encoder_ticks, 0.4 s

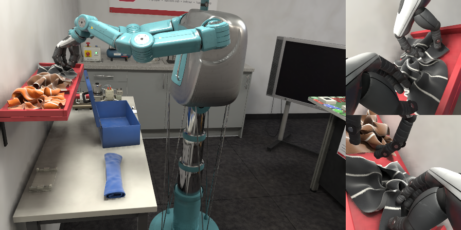R joints 71 12 -43 49 54 -67 -12, 659 -125 420, 4 3 -100, 83 56 5, 30, tips 15 24 124, 22 67 125, 4 72 126. L joints 76 3 -57 55 49 -67 15, 626 -7 447, 5 -3 -100, -87 49 -6, 26, tips 15 -27 124, 22 -68 125, 4 -68 125. Torso joints 589. Base. Camera 458 1411 768, -21 -90 -37, -98 20 6
2857,2188,1560,2609,2667,1287,1906,30,15,24,124,22,67,125,4,72,126,2915,2081,1398,2677,2607,1284,2213,26,15,-27,124,22,-68,125,4,-68,125,589,0,0,2048

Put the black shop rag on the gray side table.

2846,2222,1566,2692,2665,1247,1944,32,15,23,124,21,70,125,4,71,125,2903,2083,1395,2680,2605,1290,2210,32,15,-23,124,21,-70,125,4,-70,125,589,0,0,2048
